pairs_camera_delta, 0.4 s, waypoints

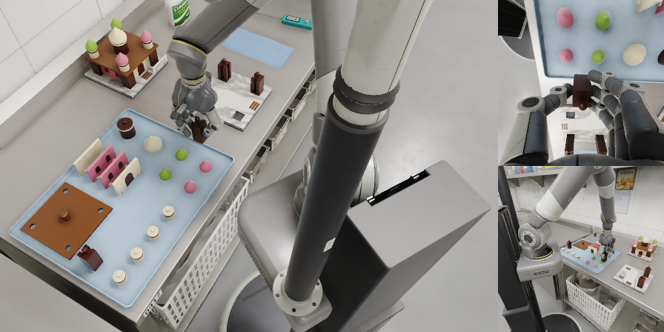R -138 -110 1178, -2 56 83, -87 -41 26, 27, tips 0 -25 176, 30 20 177, 0 25 179, -30 20 177. Base. Camera 1031, 1 -56 -83

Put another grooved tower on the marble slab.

position x=+64 y=-60 z=+49 rotation rx=+0.0 ry=+0.0 rz=-0.2 grip=-15 thumb thumb_x=+0 thumb_y=+5 thumb_z=-1 index index_x=+0 index_y=-1 index_z=+0 middle middle_x=+0 middle_y=-7 middle_z=-2 ring ring_x=+0 ring_y=-1 ring_z=+0 | base forward=+0 left=+0 turn_left=+0.0
